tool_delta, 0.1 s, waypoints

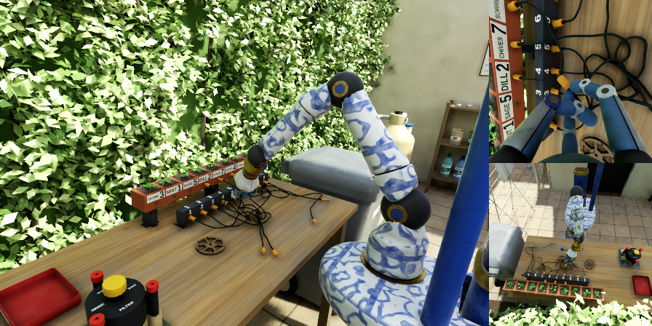R 5 494 1074, -21 80 56, 29 59 -75, 15, tips 0 29 102, 9 2 143, -8 2 143. Base. Camera 602, 1 32 95, 100 -4 0

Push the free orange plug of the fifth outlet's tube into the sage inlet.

R447486505500482477498t500499499i484498491m516498491 B500500500
